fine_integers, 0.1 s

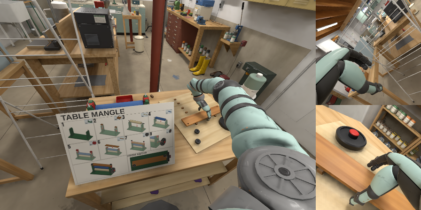R 413 -603 36, -2 -24 -97, -100 7 0, 75, tips 13 -5 104, 18 83 105, 3 83 105. L 496 397 362, 39 0 -92, -92 0 -39, 46, tips 12 -10 105, 17 -69 106, 3 -69 105. Base. Head -31 37. Camera 140 -46 599, 59 -42 -69, -52 -85 7
41305,-60268,3559,20175,-21583,2461,7526,1302,-478,10428,1759,8300,10548,349,8317,10522,49622,39686,36161,-19980,20075,-4039,4599,1225,-1001,10474,1747,-6867,10568,323,-6853,10513,0,0,0,-5481,6487

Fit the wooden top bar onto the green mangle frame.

41328,-60262,3294,20195,-21573,2483,7571,1281,-568,10432,1755,8302,10553,382,8346,10500,49628,39703,36151,-19987,20078,-4053,4610,1231,-990,10474,1742,-6931,10559,326,-6857,10509,-1,2,1,-5466,6490
